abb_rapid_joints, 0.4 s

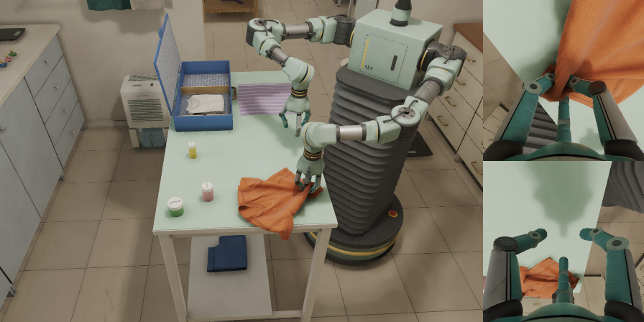R joints 98 37 -103 117 -118 96 126, 436 -149 947, 0 0 -100, -26 97 0, 59, tips 0 -38 147, 33 19 147, -33 19 147. L joints 80 7 -86 56 -133 103 -19, 613 38 872, 0 0 -100, 81 -59 0, 3, tips 0 10 147, 10 -3 148, -8 -3 147. Torso joints 376. Base. Camera 1491 516 1855, -56 -50 -66, -67 75 -1
T_ROB_R: MoveAbsJ [97.5,36.9,-102.6,117.1,-117.6,95.6,125.8], vmax, fine, tool0;
T_ROB_R: g_MoveTo 59.5;
T_ROB_R: Set_thumb [0.0,-37.8,146.6];
T_ROB_R: Set_index [32.6,18.6,147.0];
T_ROB_R: Set_middle [-32.8,19.0,146.5];
T_ROB_L: MoveAbsJ [79.6,6.8,-86.4,55.9,-132.6,103.4,-19.3], vmax, fine, tool0;
T_ROB_L: g_MoveTo 3.5;
T_ROB_L: Set_thumb [0.0,10.5,147.5];
T_ROB_L: Set_index [10.0,-2.6,147.9];
T_ROB_L: Set_middle [-7.7,-3.3,147.3];
Set_torso [375.6];
Set_base [0.0,0.0,0.0];

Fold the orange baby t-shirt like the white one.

T_ROB_R: MoveAbsJ [97.6,36.8,-102.6,117.5,-117.7,95.7,126.1], vmax, fine, tool0;
T_ROB_R: Set_thumb [0.0,-37.7,146.5];
T_ROB_R: Set_index [32.8,18.6,146.9];
T_ROB_R: Set_middle [-33.0,19.4,147.1];
T_ROB_L: MoveAbsJ [79.9,8.0,-86.4,58.2,-132.7,104.2,-18.3], vmax, fine, tool0;
T_ROB_L: g_MoveTo 44.4;
T_ROB_L: Set_thumb [0.0,-22.4,123.6];
T_ROB_L: Set_index [-30.2,17.0,110.3];
T_ROB_L: Set_middle [29.1,16.8,110.9];
Set_base [0.0,0.1,0.0];
